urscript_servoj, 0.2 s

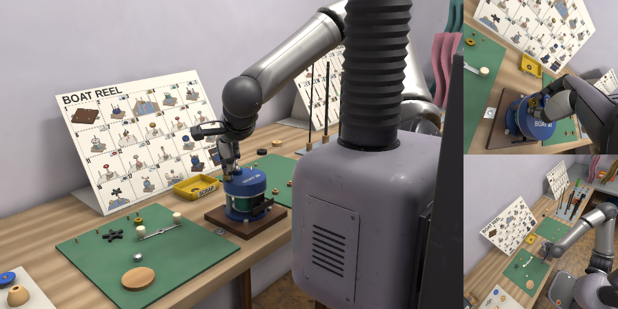R joints 154 33 46 135 -88 -72 115, 398 -94 111, 0 -1 -100, 87 -49 0, 9, tips 13 23 104, 13 53 106, 5 37 53, -8 36 47. Torso joints 597. Base. Camera -158 409 429, 69 -64 -35, -69 -72 -5
servoj([2.6926, 0.5714, 0.8002, 2.3565, -1.5302, -1.2486, 2.0061])
rq_move(226)
set_thumb([0.013, 0.023, 0.104])
set_index([0.013, 0.053, 0.106])
set_middle([0.005, 0.037, 0.053])
set_ring([-0.008, 0.036, 0.047])
set_torso([0.597])
set_base([0.000, 0.000, 0.0000])

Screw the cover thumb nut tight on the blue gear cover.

rq_move(215)
set_thumb([0.013, 0.022, 0.104])
set_index([0.013, 0.057, 0.106])
set_ring([-0.008, 0.035, 0.048])
set_base([0.000, 0.000, -0.0003])
